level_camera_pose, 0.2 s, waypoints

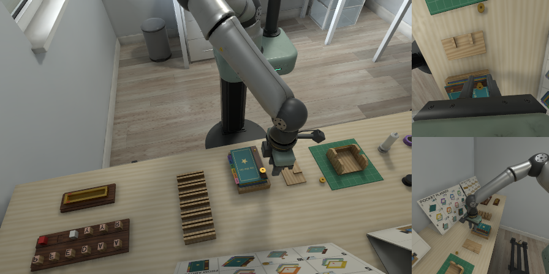R 156 628 371, 0 100 0, 5 0 -100, 29. Base. Camera 717, -6 78 62, 100 8 0
R539657343500600500505500400029 B500500500

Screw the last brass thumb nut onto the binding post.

R546657343500600500543500410029 B500499500
